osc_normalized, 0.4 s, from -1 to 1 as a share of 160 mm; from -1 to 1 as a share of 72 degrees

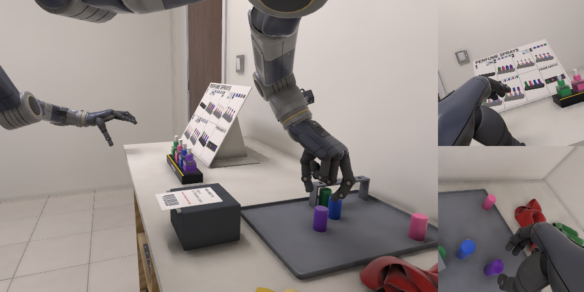R 324 -548 929, 0 0 -100, -30 -95 0, 39, tips 15 20 124, 23 74 125, 6 74 125, -10 40 66, -21 39 59. L 604 198 929, 16 -73 -66, -57 48 -66, 96, tips 15 12 123, 21 -106 124, 4 -106 125, -13 -107 122, -28 -104 102. Base. Camera -263 -584 1149, 89 39 -24, 41 -91 1

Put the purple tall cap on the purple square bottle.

[0.005, 0.003, -0.131, 0.000, 0.000, 0.000, 0.18, 0.000, 0.000, 0.000, 0.000, 0.000, 0.000, 0.000, 0.000, 0.000, 0.000, 0.000, 0.000, 0.000, 0.000, 0.000, 0.000, 0.000, 0.000, 0.000, 0.000, 0.000, -1.00, 0.000, 0.000, 0.000, 0.000, 0.000, 0.000, 0.000, 0.000, 0.000, 0.000, 0.000, 0.000, 0.000, 0.000, 0.000, 0.000, 0.000, 0.000]
